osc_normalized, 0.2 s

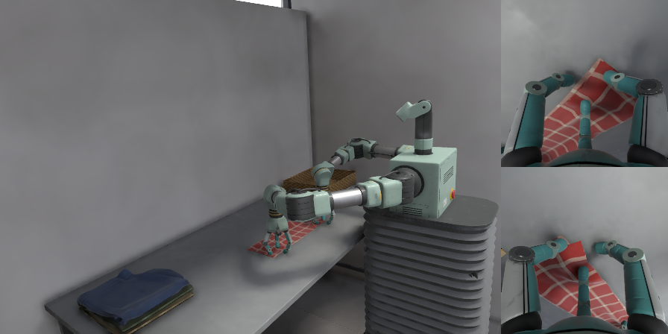R 468 6 795, 0 0 -100, -47 88 0, 48, tips 0 -38 145, 22 13 145, -29 15 145. L 480 358 795, 0 0 -100, 33 94 0, 52, tips 0 41 145, 23 -13 146, -31 -16 145. Base. Camera -368 1459 1492, 64 -73 -24, -76 -64 -8

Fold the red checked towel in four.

[0.003, -0.017, -0.007, 0.000, 0.000, 0.000, 1.00, 0.000, 0.154, -0.074, -0.147, -0.088, -0.119, 0.169, -0.092, -0.124, -0.003, 0.008, -0.002, 0.000, 0.000, 0.000, 1.00, 0.000, -0.186, -0.067, -0.166, 0.093, -0.129, 0.198, 0.108, -0.122, 0.000, 0.000, 0.000]
